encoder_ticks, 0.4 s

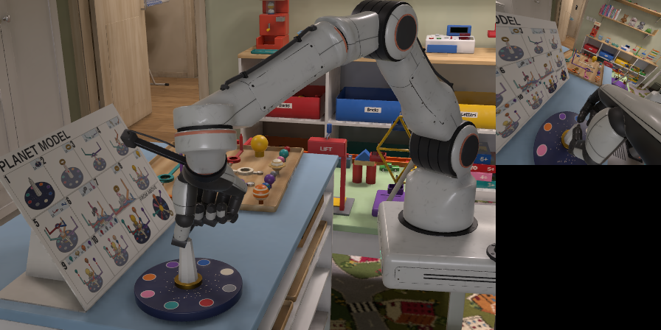R joints -51 35 74 -71 117 114, 542 358 108, 26 -1 -97, -7 -100 0, 2, tips 25 50 154, 26 83 154, 9 62 101, -14 57 90, -30 56 81. Torso joints 358. Base. Camera 268 1311 590, 16 -93 -33, -99 -16 -2
1470,2452,2885,1245,3383,3347,2,25,50,154,26,83,154,9,62,101,-14,57,90,-30,56,81,358,0,0,2048

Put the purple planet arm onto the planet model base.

1495,2361,2961,1238,3358,3308,25,23,33,157,23,100,157,9,62,104,-14,57,93,-30,55,84,358,0,0,2048
